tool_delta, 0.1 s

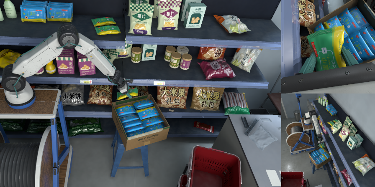R 41 1306 1325, 52 84 15, 13 10 -99, 66. Camera 1656, 7 70 71, 100 -9 0

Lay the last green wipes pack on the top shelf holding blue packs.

R521500463499506499499
